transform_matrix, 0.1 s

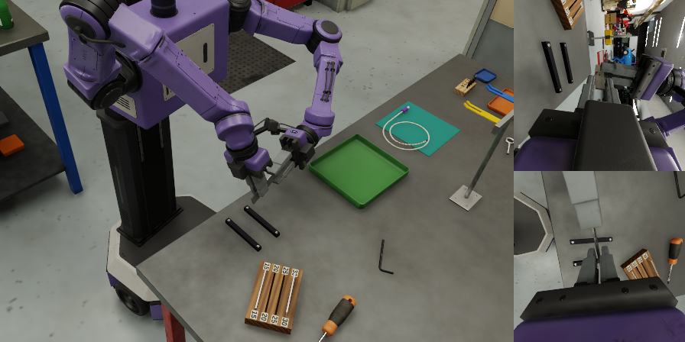R 469 -134 129, 27 19 -94, 96 -1 27, 11. L 469 -72 127, 4 -98 -18, -28 -18 94, 19. Camera 890 -797 965, -39 59 -70, 80 60 6
right matrix: -0.039 0.961 0.272 0.469 0.983 -0.013 0.186 -0.134 0.182 0.275 -0.944 0.129; gripper: 0.011
left matrix: 0.960 -0.277 0.036 0.469 -0.015 -0.181 -0.983 -0.072 0.279 0.944 -0.178 0.127; gripper: 0.019

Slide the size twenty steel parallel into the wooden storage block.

right matrix: -0.040 0.961 0.272 0.468 0.982 -0.012 0.186 -0.134 0.182 0.275 -0.944 0.128; gripper: 0.000
left matrix: 0.961 -0.275 0.036 0.469 -0.015 -0.181 -0.983 -0.072 0.277 0.944 -0.178 0.127; gripper: 0.000
